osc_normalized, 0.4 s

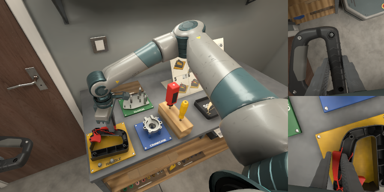R 508 -37 55, 0 -1 -100, -90 45 0, 22. L 441 327 162, 0 0 -100, -99 15 0, 29. Base. Head -24 44. Camera 131 -31 596, 65 -29 -70, -41 -91 0

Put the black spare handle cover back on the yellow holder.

[-0.010, -0.023, 0.135, 0.010, -0.004, 0.042, 0.66, -0.027, -0.251, -0.004, 0.000, 0.000, 0.000, 1.00, 0.000, 0.000, 0.000, 0.000, 0.000]
